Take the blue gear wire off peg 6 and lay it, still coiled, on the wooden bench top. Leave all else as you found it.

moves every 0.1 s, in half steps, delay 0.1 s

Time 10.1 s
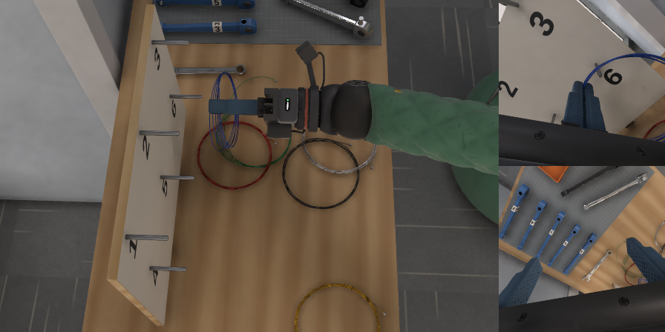C566 R500687453500600500571500430110e554636568 L477709370400500506502592540001e633654313

hold
hold
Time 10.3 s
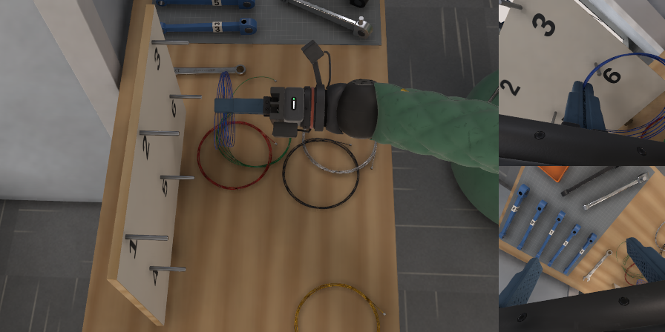C566 R500687453500600500571500430110e554636568 L478709370400500506502592540001e634653313

hold
hold
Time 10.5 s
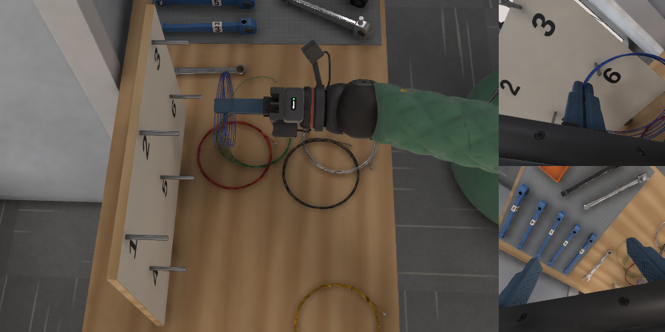C566 R500687453500600500571500430110e554636568 L478709370400500506502592540001e634653313

hold
hold
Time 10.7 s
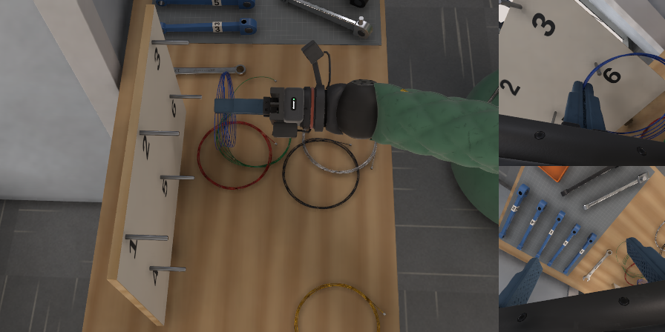C566 R500687453500600500571500430110e554636568 L478709370400500506502592540001e634653313

L502496498
hold
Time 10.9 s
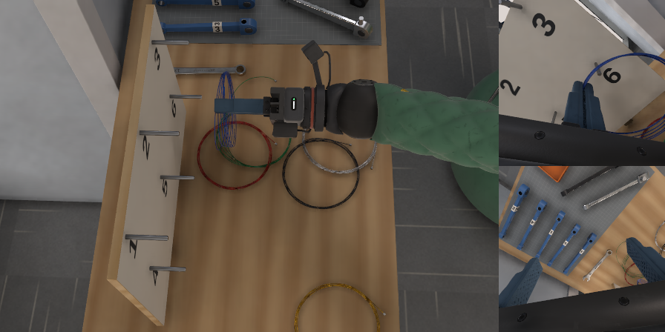C566 R500687453500600500571500430110e554636568 L478709370400500506502592540001e634653313

L507498493499502496500
L511500486496504491500
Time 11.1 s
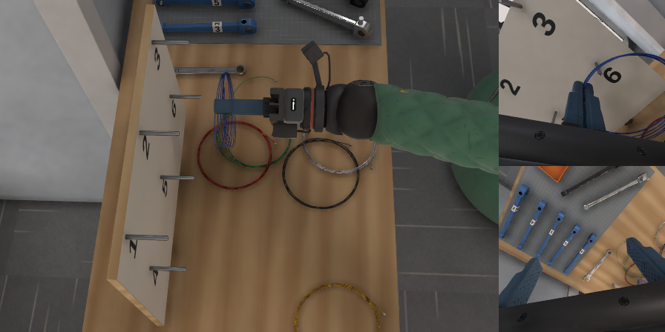C566 R500687453500600500571500430110e554636568 L478709370400500506503592540001e634653312

L518500471491508484500
L526502458486512477500
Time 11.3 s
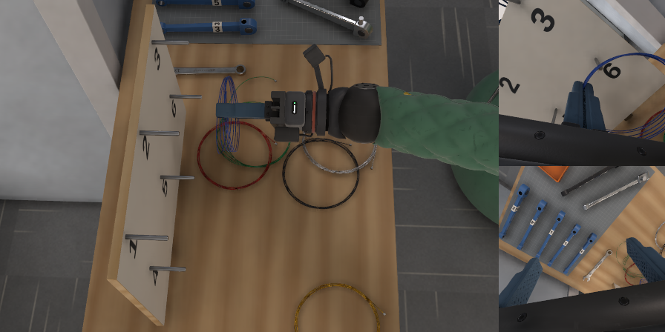C566 R500687453500600500571500430110e554636568 L479709368400505508507592538001e636651312

L530500447483516470500
L530504445483516469500
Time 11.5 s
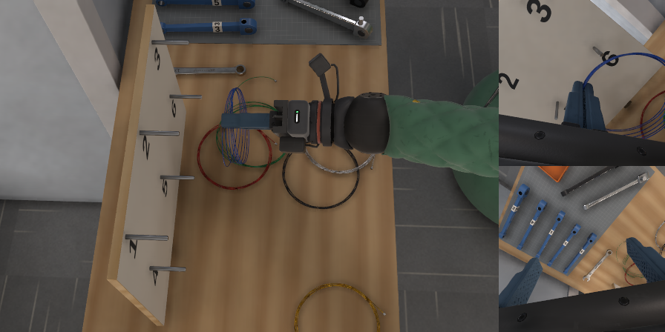C566 R500687453500600500571500430110e554636568 L482710363402514512517593532001e639646311

L531506443481516468500
L531508443481516468500
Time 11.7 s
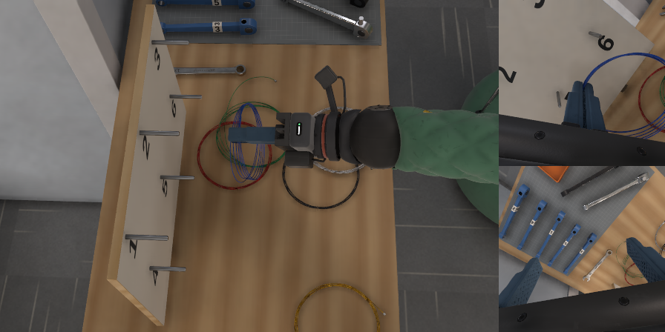C566 R500687453500600500571500430110e554636568 L485711357405526517529592525001e643639310

L531508443482516466500
L531510443482516466500
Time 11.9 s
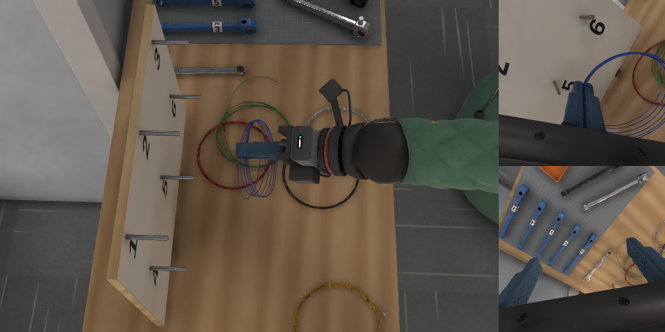C566 R500687453500600500571500430110e554636568 L488712351410538520541590517001e646633311

L530510445481516468500
L531512441481516468500
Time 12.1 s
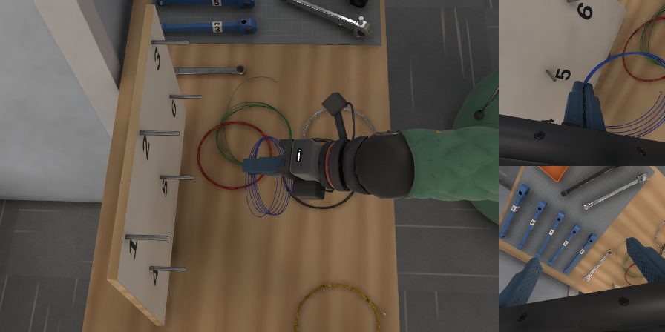C566 R500687453500600500571500430110e554636568 L491714345416550522552585508001e648628312

L530514445481516468500
L528518444481516468500
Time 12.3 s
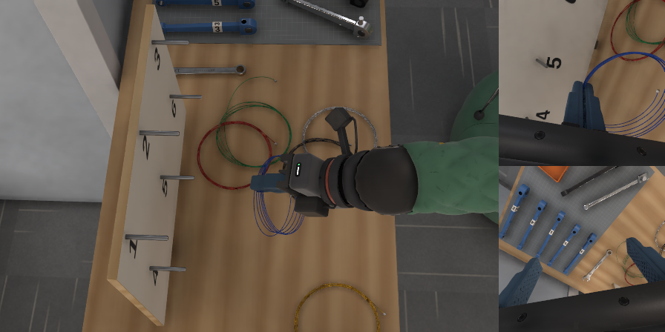C566 R500687453500600500571500430110e554636568 L494715339423560523561579500001e650626312

L526522448481516468500
L519524453483514469500
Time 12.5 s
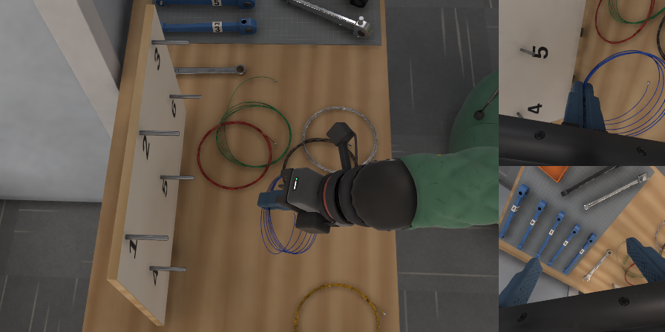C566 R500687453500600500571500430110e554636568 L496718333432570523570571490001e650625313

L499528469483514469500
L476532489483514472500e426556539
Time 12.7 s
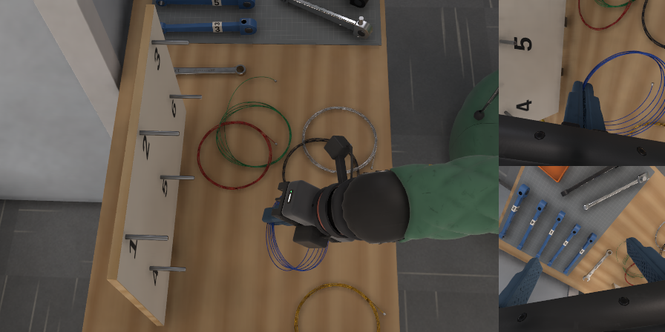C566 R500687453500600500571500430110e554636568 L498721328442578522577562483001e648625315

L455540514484514475500e412586537
L445546522486512477500e409610532
